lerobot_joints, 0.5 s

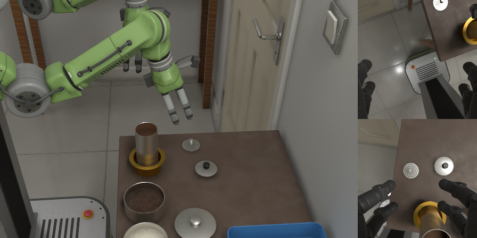R joints -12 -30 62 86 134 128 -134, 467 -119 164, 28 5 -96, 17 -99 0, 61, tips 19 -38 146, 18 39 147, -18 39 146, -18 -38 146. L joints -20 -44 86 79 120 155 -155, 380 65 213, 5 -12 -99, -38 -92 9, 126, tips 18 74 147, 18 -74 147, -18 -74 147, -18 74 147. Torso joints 773. Base. Camera 370 -1053 907, 8 76 -64, 100 -9 2
{"right_j1.pos": -11.8, "right_j2.pos": -30.0, "right_j3.pos": 62.4, "right_j4.pos": 86.1, "right_j5.pos": 134.0, "right_j6.pos": 127.6, "right_j7.pos": -133.6, "right_grip.pos": 49, "right_thumb_x.pos": 19.0, "right_thumb_y.pos": -38.4, "right_thumb_z.pos": 146.5, "right_index_x.pos": 18.4, "right_index_y.pos": 38.9, "right_index_z.pos": 146.6, "right_middle_x.pos": -18.4, "right_middle_y.pos": 38.9, "right_middle_z.pos": 146.4, "right_ring_x.pos": -18.4, "right_ring_y.pos": -38.5, "right_ring_z.pos": 146.4, "left_j1.pos": -19.8, "left_j2.pos": -43.9, "left_j3.pos": 85.6, "left_j4.pos": 79.1, "left_j5.pos": 120.0, "left_j6.pos": 155.0, "left_j7.pos": -155.4, "left_grip.pos": 100, "left_thumb_x.pos": 18.4, "left_thumb_y.pos": 74.0, "left_thumb_z.pos": 146.6, "left_index_x.pos": 18.4, "left_index_y.pos": -74.1, "left_index_z.pos": 146.5, "left_middle_x.pos": -18.4, "left_middle_y.pos": -74.1, "left_middle_z.pos": 146.5, "left_ring_x.pos": -18.4, "left_ring_y.pos": 74.1, "left_ring_z.pos": 146.5, "t1.pos": 773.5, "forward.pos": 0.0, "left.pos": 0.0, "turn_left.pos": 0.0}

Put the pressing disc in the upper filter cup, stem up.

{"right_j1.pos": -13.9, "right_j2.pos": -14.2, "right_j3.pos": 47.1, "right_j4.pos": 73.6, "right_j5.pos": 144.8, "right_j6.pos": 109.3, "right_j7.pos": -124.3, "right_grip.pos": 49, "right_thumb_x.pos": 19.0, "right_thumb_y.pos": -38.7, "right_thumb_z.pos": 146.5, "right_index_x.pos": 18.4, "right_index_y.pos": 39.5, "right_index_z.pos": 146.6, "right_middle_x.pos": -18.4, "right_middle_y.pos": 39.2, "right_middle_z.pos": 146.4, "right_ring_x.pos": -18.4, "right_ring_y.pos": -39.5, "right_ring_z.pos": 146.4, "left_j1.pos": -19.8, "left_j2.pos": -44.0, "left_j3.pos": 85.7, "left_j4.pos": 79.2, "left_j5.pos": 120.0, "left_j6.pos": 155.0, "left_j7.pos": -155.3, "left_grip.pos": 100, "left_thumb_x.pos": 18.4, "left_thumb_y.pos": 74.0, "left_thumb_z.pos": 146.6, "left_index_x.pos": 18.4, "left_index_y.pos": -74.1, "left_index_z.pos": 146.5, "left_middle_x.pos": -18.4, "left_middle_y.pos": -74.1, "left_middle_z.pos": 146.5, "left_ring_x.pos": -18.4, "left_ring_y.pos": 74.1, "left_ring_z.pos": 146.5, "t1.pos": 773.5, "forward.pos": -0.1, "left.pos": 0.0, "turn_left.pos": 0.0}
